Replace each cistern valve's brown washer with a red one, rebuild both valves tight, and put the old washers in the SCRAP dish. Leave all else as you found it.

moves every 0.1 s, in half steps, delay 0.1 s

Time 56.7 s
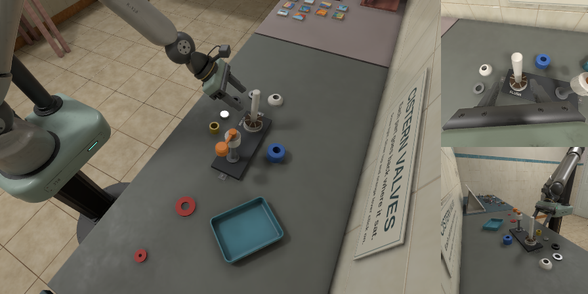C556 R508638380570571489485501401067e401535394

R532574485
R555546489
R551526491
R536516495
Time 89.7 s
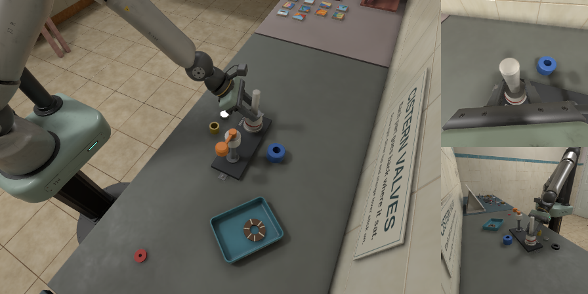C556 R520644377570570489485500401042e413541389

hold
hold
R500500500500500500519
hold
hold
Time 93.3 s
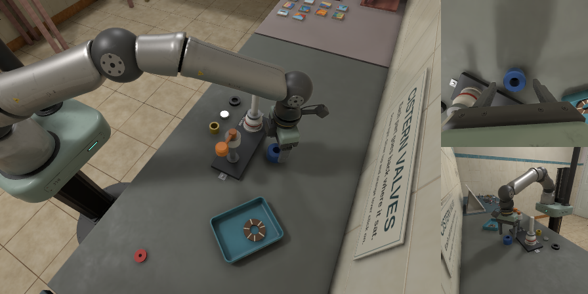C556 R534654348500600500515500401079e447573351

R500528500
R500512500
hold
R500500500500500500460
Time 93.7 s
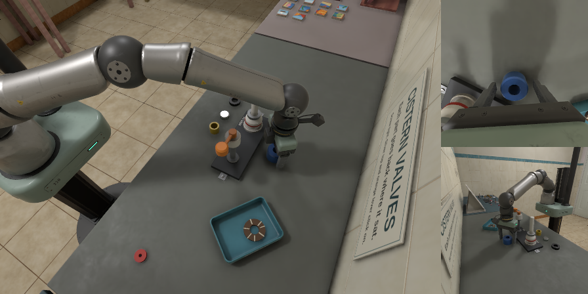C556 R534660348500600500515500401079e447575351

R500500500500500500460
R500500500500500500460
R500500500500500500490
R500500500500500500490
R500500500500500500490
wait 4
R500480502
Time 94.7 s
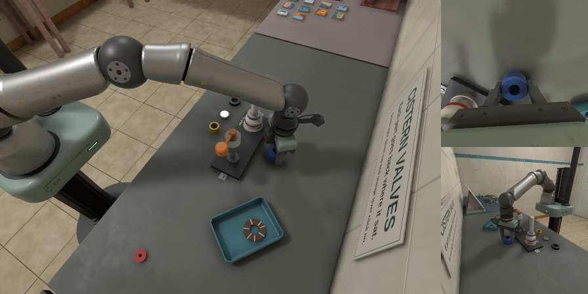C556 R534660348500600500515500401053e447575351

R498456502
R494430509
R490416519e481452518
R484410530
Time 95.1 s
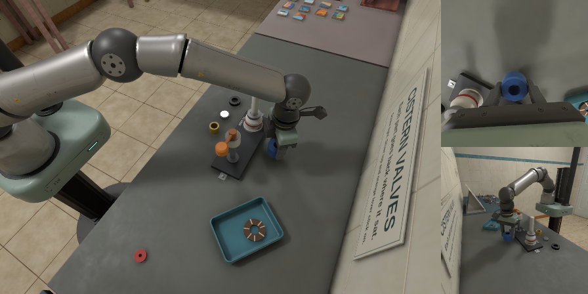C556 R533649350500600501515500401053e444567353

R480410539
R476412542
R473412545
R471414549
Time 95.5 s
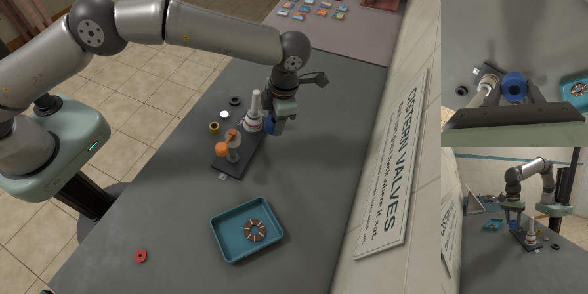C556 R528629358500600500515500401053e438554358

R471422555
R466440562
R463462565
R472492551
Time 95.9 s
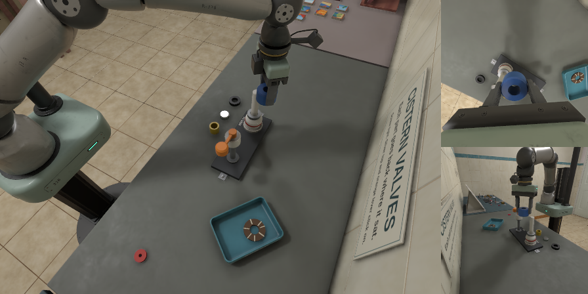C556 R521614371500600500515500401053e430545364

R484516532
R495520513
hold
R500502500
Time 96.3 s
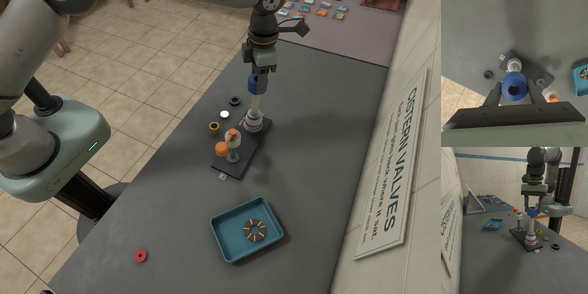C556 R518616377500600500515500401053e429544366

hold
hold
R500510500
R500520500
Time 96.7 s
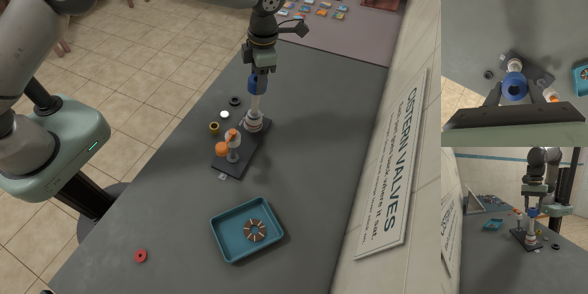C556 R518616377500600500515500401053e429544366

R500528500
R500532500
R500546500
R500562500
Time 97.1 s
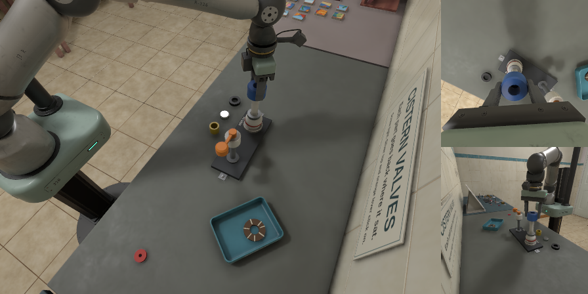C556 R518624377500600500515500401053e430546367

R500572500e511522514
R500570500
R500554500
R500536500
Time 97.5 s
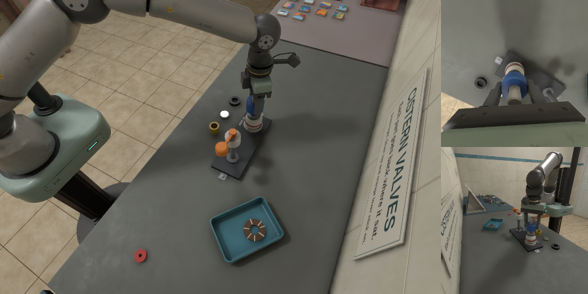C556 R518639377500600500515500401053e433551369

R500516500
R500506500
hold
hold
R500500500
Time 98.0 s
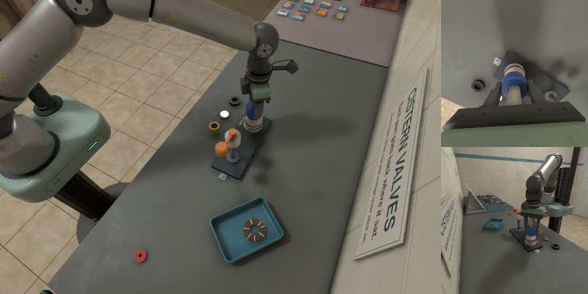C556 R518641377500600500515500401053e433552369

hold
R500500500500500500520
hold
hold
hold
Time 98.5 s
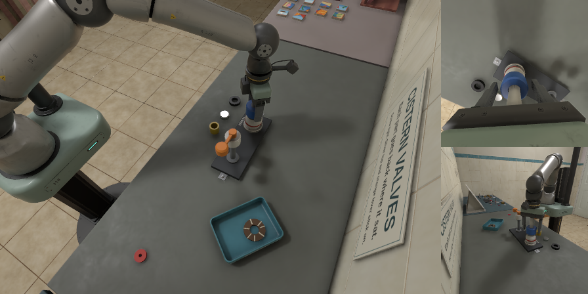C556 R518641377500600500515500401073e433552369

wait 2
R500478500500496500500
R500452500500494500500
R500422500500490500500
R496410501500488500484
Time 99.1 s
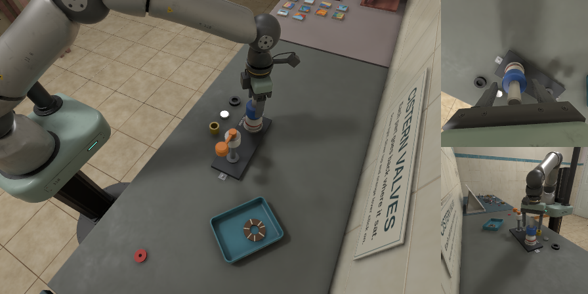C556 R518631377500600500520500402073e431548368

R479434498500486500500
R461476498500484500500
R442526498498484500500
R432564496498486500500
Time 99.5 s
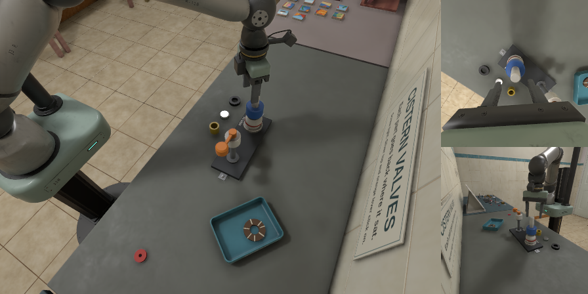C556 R510625377500600500531500405057e424539367

R427580495500486500500
R427582495500486500500
R428578497500488500500e483488508
R434574496500488502500e488494509
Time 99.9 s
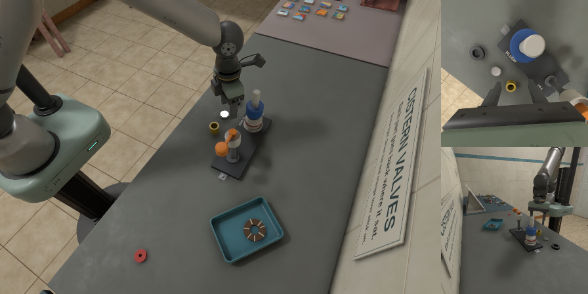C556 R496641376500600500540500408057e420534367

R448558495500490500500
R463540498500492500500
R480522500
R494508499
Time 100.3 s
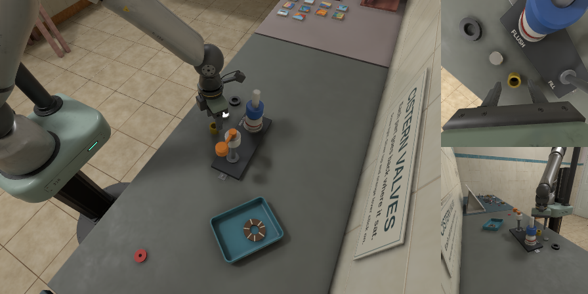C556 R486652375500600500546500411057e418533369

hold
hold
hold
R500518500
R500534500
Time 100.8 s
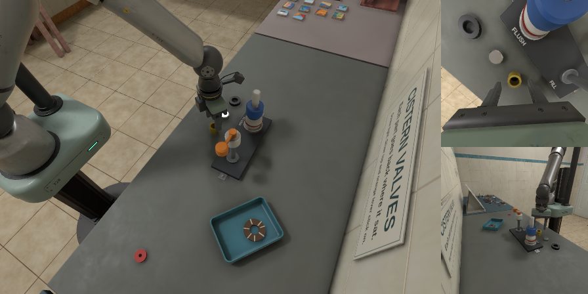C556 R486653375500600500546500411057e418533369

R500540500
R500534500
R500522500
R500510500
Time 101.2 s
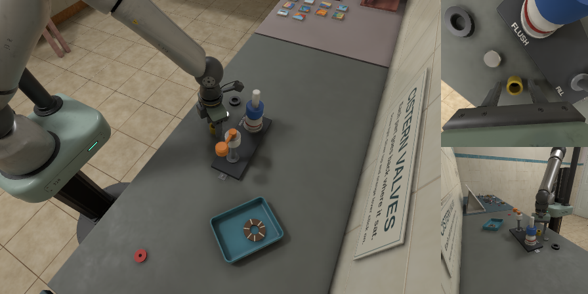C556 R485661375500600500546500411057e422538369

hold
hold
R500500500500500500460
R500500500500500500460
R500500500500500500460
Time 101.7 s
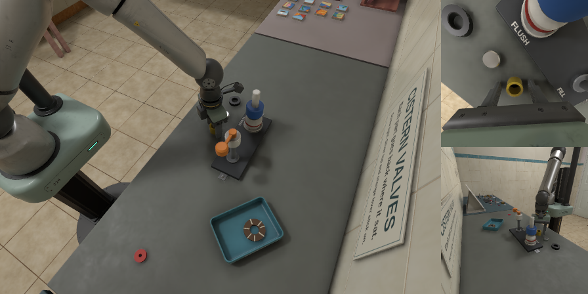C556 R485661375500600500546500411036e423538369

R500500500500500500490
R500500500500500500490
R500500500500500500490
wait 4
R502478500500492500500
R506454499500484500500
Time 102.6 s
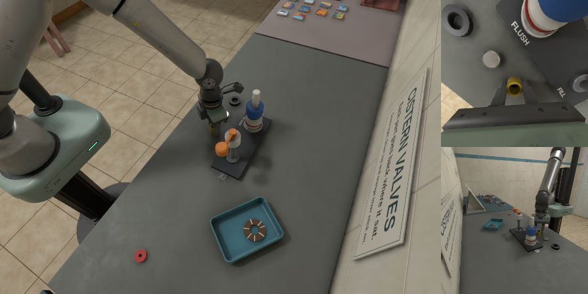C556 R486660375500600500548500412032e422537369

R518432500500474500500
R535418503500468500500
R544408503500464500500
R546406503500462500500
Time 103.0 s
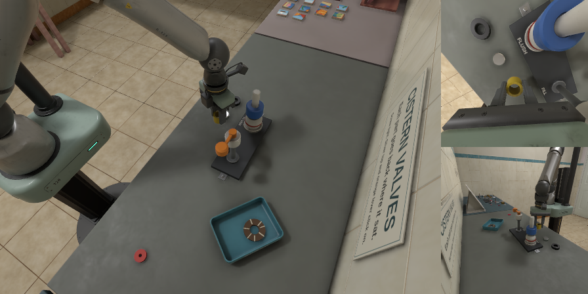C556 R492642375500600500566500425032e419532364

R547406502500462500500e498492488
R549408502500462500500
R552414505500462500500
R558426504500464500500
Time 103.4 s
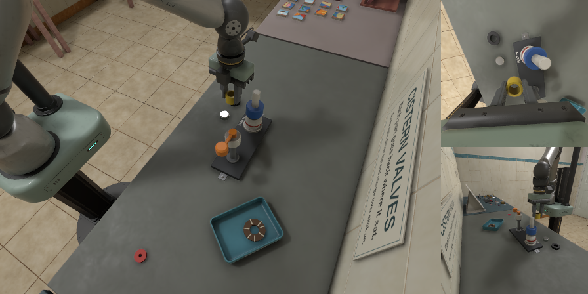C556 R503622376500600500585500448032e420532361

R566448504500464500500
R570470504500466500500
R554498503500474500500
R529518502500482498500
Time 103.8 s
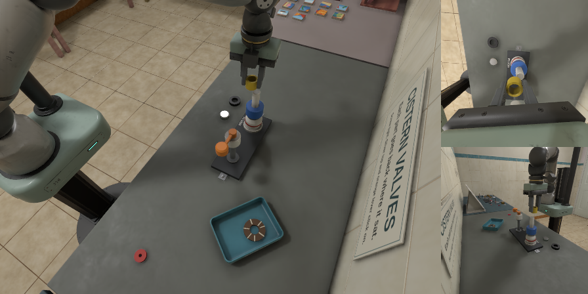C556 R516614377499600500595501468032e427539360

R513518501500490498500
R504508501
hold
hold
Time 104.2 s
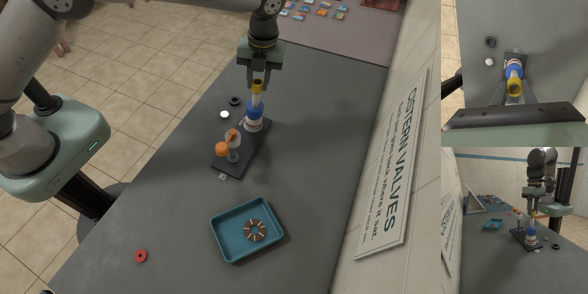C556 R518617377500600500597500474032e431543360

R500510500
R500520500
R500526500
R500530500
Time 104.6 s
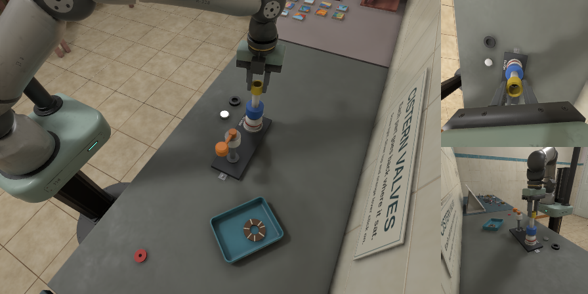C556 R518621377500600500597500474032e431544360

R500544500
R500554500
R500548500
R500534500
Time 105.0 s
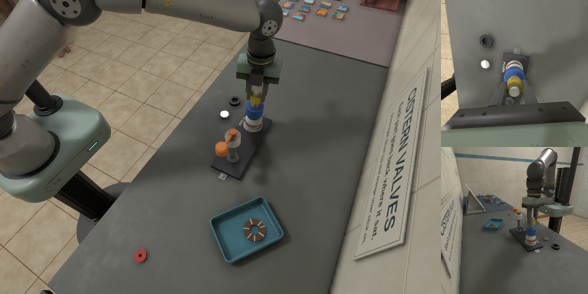C556 R518631377500600500597500474032e433547360

R500518500
hold
hold
hold
R500500500500500500519
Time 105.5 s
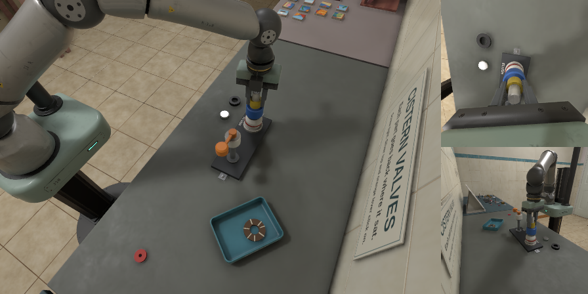C556 R518633377500600500597500474032e433548360

hold
hold
hold
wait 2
R500478500500492500500
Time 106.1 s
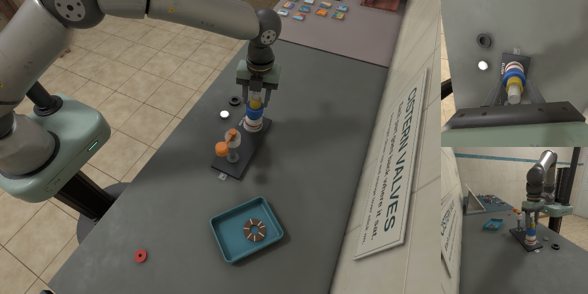C556 R518633377500600500597500474051e433548360

R498454500500482500500
R498432502500474500500
R497430507500468500516
R487476525500464500500
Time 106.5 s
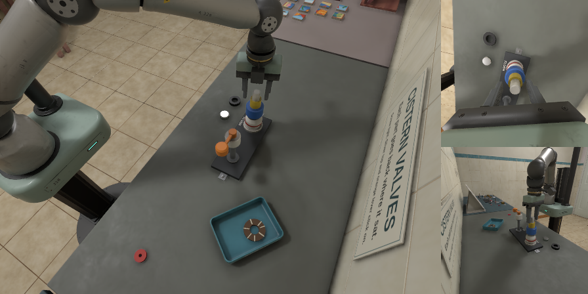C556 R518622378500600500599500489051e431544359

R477534548500464502500
R474568563500462502500e498510529
R470578563500462500500
R468582564500462498500
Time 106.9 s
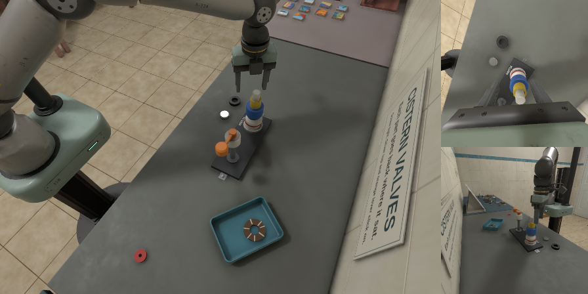C556 R513630388500600500598500517067e430545364

R470582563500462500500
R470578563500464500500
R472574559500468500500
R477558548502474500500
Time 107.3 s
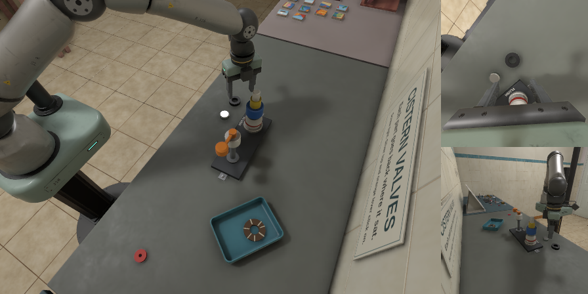C556 R506647402500600500590500544067e432550370

R486540532502480500500
R491520516500490500500
R497508507
hold
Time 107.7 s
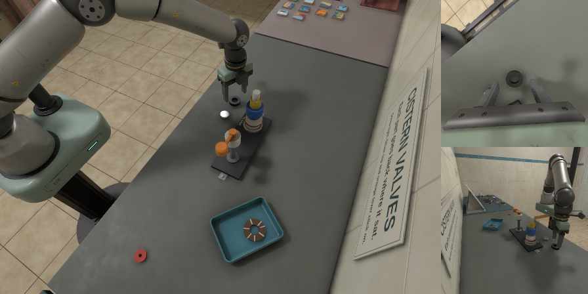C556 R503655408500600500584500555067e433553372

hold
hold
R500514500
R500528500
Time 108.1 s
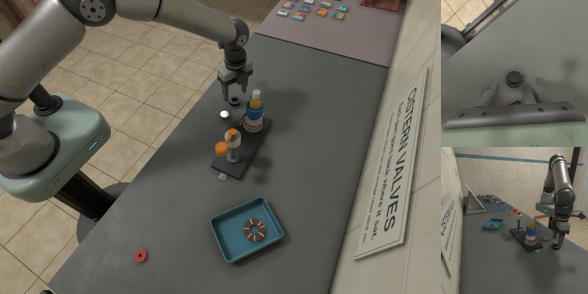C556 R504656408500600500584500554067e433554372

R500534500
R500530500
R500520500
R500508500
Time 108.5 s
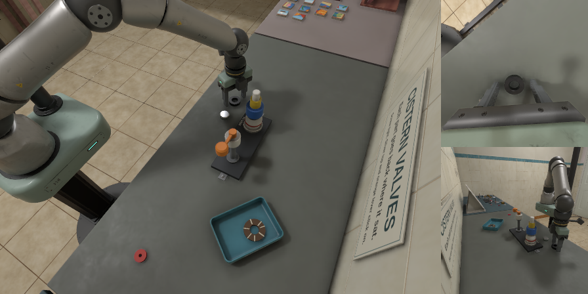C556 R504662408500600500584500554067e435557373

hold
R500502500500500500460
R500500500500500500460
R500500500500500500460
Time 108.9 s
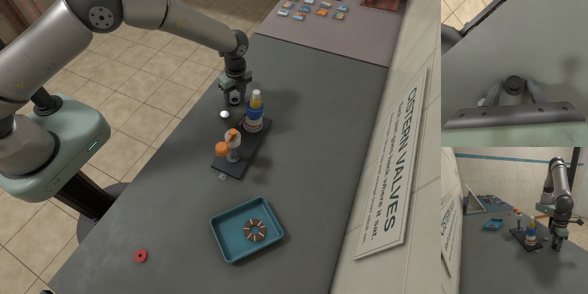C556 R504663408500600500584500554042e435557373

R500500500500500500490
R500500500500500500490
R500500500500500500490
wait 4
R502478498500492500500
R503454493500482500500
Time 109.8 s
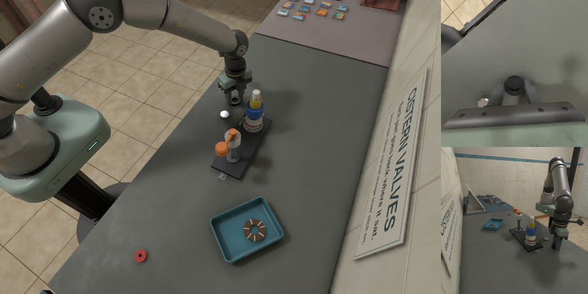C556 R504662408500600500583500555041e435557373

R508430480500474500500
R514416468500468500500e486460472
R520406459500464500500
R520406457500462500500
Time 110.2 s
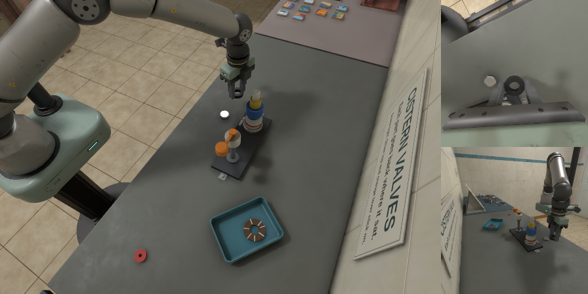C556 R506646403500600500570500571041e432550368

R521406455500462500500
R523408454500462500500
R524414450500464500500
R525426446500464500500
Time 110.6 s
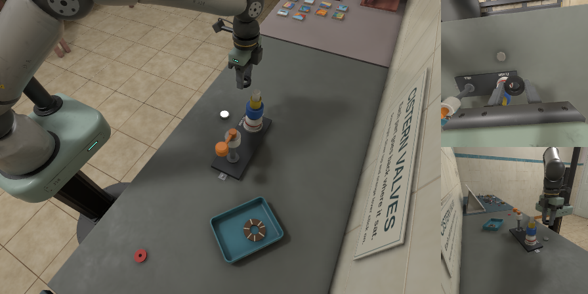C556 R511626393500600500547500589041e430543360

R530446437500464500500
R531470432500466500500
R524500448500472502500
R513516473500480500500
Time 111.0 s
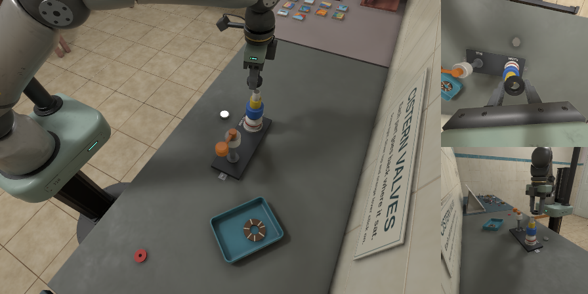C556 R517616378500600501520500598041e432543350

R506518491
hold
R500502500500500500500
hold
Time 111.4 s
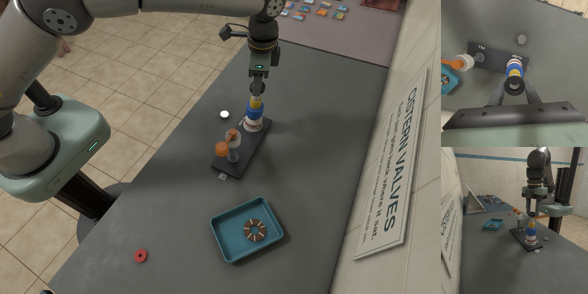C556 R518618377500600500516500599041e433544349

hold
R500510500
R498520500
R498524500
R500524500
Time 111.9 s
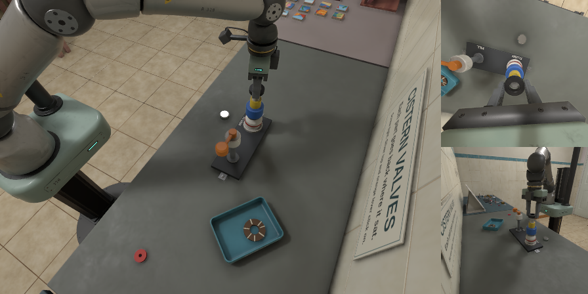C556 R518622377500600500516500599041e433545349

R500524500
R500522500
R500512500
R500506500
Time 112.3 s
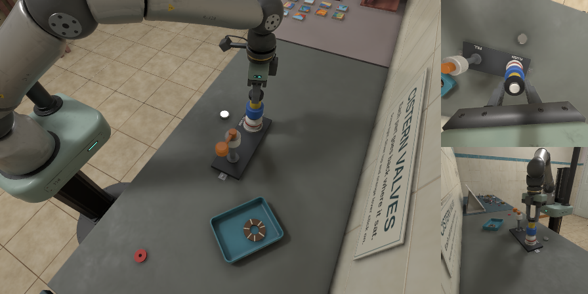C556 R518626377500600500516500599041e434546349

hold
hold
R500506500500544500500
R500506500500590500500
R500506500500606500500e494498528
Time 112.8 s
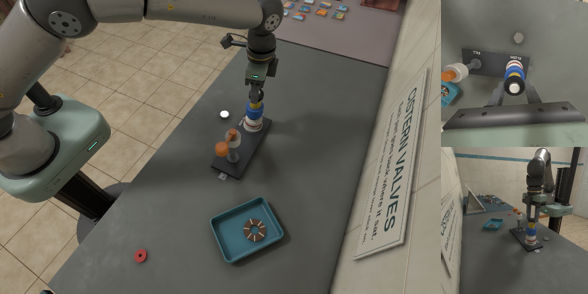C556 R518626377500600500546500589041e434545351

R500506500500608500500
R500506500500608500500
R500506500500608500500
R500506498500608500500
